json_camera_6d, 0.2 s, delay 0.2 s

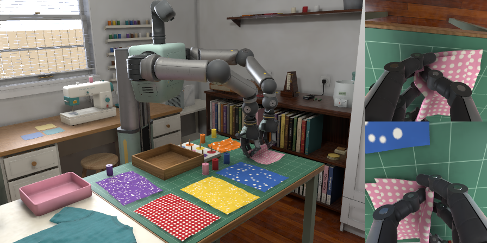R 332 157 1611, 7 95 30, -67 -18 72, 0, tips 0 -6 141, 23 -5 144, 0 12 145, -23 4 144. L 433 131 1691, 0 97 22, 68 17 -72, 0, tips 0 -1 142, 23 4 144, 0 -18 146, -23 4 144. Base. Camera 624, -4 -96 -27
{"right": {"position": [0.332, 0.157, 1.611], "rotation": [-0.739, 0.252, -0.625, -0.670, -0.175, 0.721], "gripper": 0.000, "thumb": [0.000, -0.006, 0.141], "index": [0.023, -0.005, 0.144], "middle": [0.000, 0.012, 0.145], "ring": [-0.023, 0.004, 0.144]}, "left": {"position": [0.433, 0.131, 1.691], "rotation": [0.735, -0.150, 0.661, 0.678, 0.166, -0.716], "gripper": 0.000, "thumb": [0.000, -0.001, 0.142], "index": [0.023, 0.004, 0.144], "middle": [0.000, -0.018, 0.146], "ring": [-0.023, 0.004, 0.144]}, "base": [0.000, 0.000, 0.000]}

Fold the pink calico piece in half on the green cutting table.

{"right": {"position": [0.328, 0.159, 1.616], "rotation": [-0.739, 0.252, -0.625, -0.670, -0.177, 0.721], "gripper": 0.000, "thumb": [0.000, -0.006, 0.142], "index": [0.023, -0.004, 0.145], "middle": [0.000, 0.011, 0.145], "ring": [-0.023, 0.004, 0.144]}, "left": {"position": [0.430, 0.133, 1.696], "rotation": [0.735, -0.150, 0.661, 0.678, 0.167, -0.716], "gripper": 0.000, "thumb": [0.000, -0.004, 0.141], "index": [0.023, 0.005, 0.144], "middle": [0.000, -0.015, 0.145], "ring": [-0.023, 0.004, 0.144]}, "base": [0.000, 0.000, 0.000]}
